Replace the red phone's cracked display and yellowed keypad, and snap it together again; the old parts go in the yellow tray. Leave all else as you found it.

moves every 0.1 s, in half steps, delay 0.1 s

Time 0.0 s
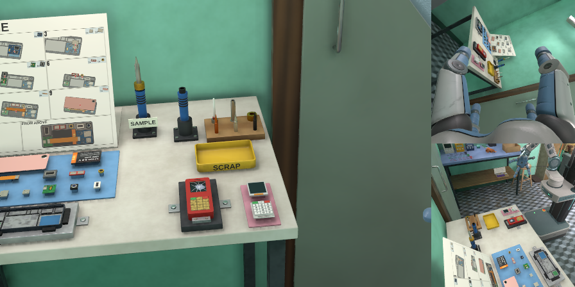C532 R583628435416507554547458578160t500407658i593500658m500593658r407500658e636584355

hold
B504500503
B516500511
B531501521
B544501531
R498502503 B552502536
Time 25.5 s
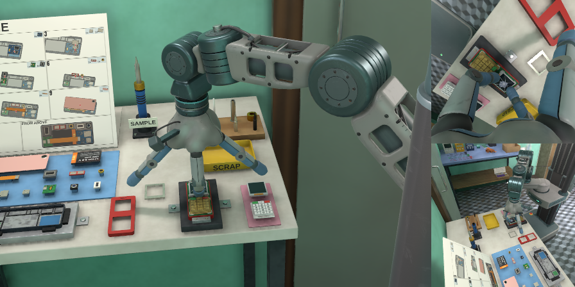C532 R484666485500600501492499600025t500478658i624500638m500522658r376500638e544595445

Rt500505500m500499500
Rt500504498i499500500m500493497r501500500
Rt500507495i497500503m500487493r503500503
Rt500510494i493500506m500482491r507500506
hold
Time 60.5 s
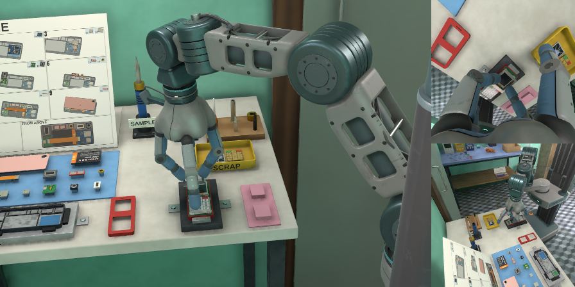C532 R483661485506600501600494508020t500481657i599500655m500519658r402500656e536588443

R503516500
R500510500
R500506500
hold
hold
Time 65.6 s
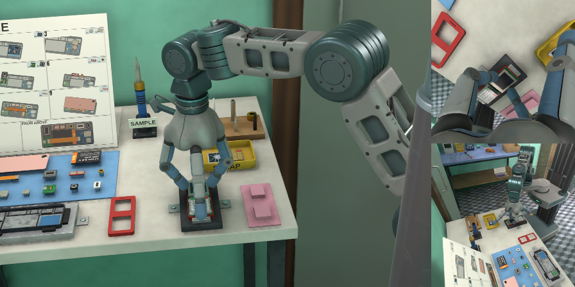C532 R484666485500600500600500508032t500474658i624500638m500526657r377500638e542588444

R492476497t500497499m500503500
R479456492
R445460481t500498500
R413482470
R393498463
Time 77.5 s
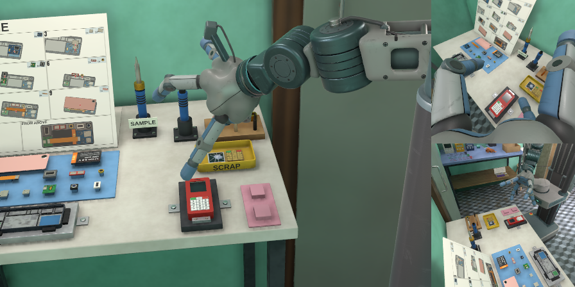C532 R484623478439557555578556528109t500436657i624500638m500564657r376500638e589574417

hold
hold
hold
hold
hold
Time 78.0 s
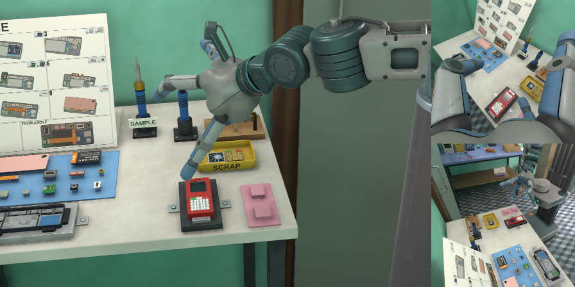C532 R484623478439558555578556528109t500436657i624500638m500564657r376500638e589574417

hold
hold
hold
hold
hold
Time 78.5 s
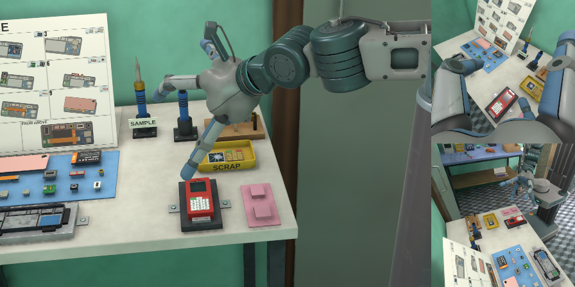C532 R484623478439558555578556528109t500436657i624500638m500564657r376500638e589574417

done
